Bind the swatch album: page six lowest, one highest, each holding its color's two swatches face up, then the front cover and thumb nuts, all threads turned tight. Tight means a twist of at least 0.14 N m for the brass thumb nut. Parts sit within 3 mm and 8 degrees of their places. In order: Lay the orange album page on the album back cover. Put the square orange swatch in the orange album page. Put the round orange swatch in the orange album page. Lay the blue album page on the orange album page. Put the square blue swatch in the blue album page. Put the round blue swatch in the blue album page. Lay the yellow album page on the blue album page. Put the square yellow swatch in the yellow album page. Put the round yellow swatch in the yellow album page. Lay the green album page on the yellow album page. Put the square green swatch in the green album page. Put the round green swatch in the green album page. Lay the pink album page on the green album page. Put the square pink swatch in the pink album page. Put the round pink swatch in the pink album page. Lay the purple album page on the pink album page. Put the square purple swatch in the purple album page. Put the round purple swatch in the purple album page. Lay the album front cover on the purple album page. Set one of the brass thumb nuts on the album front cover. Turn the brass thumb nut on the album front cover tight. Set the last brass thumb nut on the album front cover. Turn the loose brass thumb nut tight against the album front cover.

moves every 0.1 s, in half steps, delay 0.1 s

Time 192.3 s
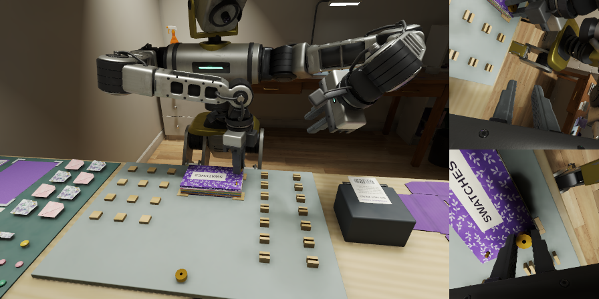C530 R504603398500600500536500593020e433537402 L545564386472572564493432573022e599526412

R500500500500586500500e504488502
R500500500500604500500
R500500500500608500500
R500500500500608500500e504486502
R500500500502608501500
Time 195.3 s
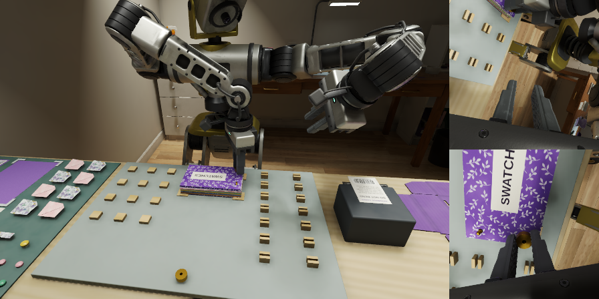C530 R504603398500600500479500598020e444511410 L545564386472572564493432573022e599526412

hold
R500500500500498500510
R500500500500490500508
R500500500500454500500e497506496
R500500500500418500500
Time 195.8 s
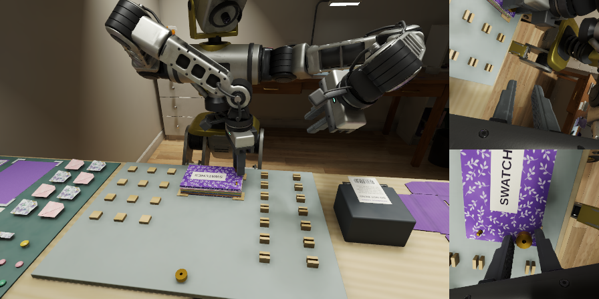C530 R504603398500600500464500593028e443512410 L545564386472572564493432573022e599526412

R500500500500402500500
R500500500500400500500
R500500500500400500500e489520490
R500500500500400500500
R500500500500400500500
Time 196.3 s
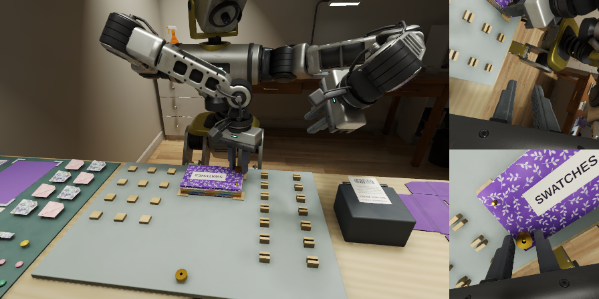C530 R504603398500600500406500534028e439519406 L545564386472572564493432573022e599526412

R500500500500400500500e491520491
R500500500500398500500
R500500500500398500500
R500500500500400500500e495516496
R500500500500400500500
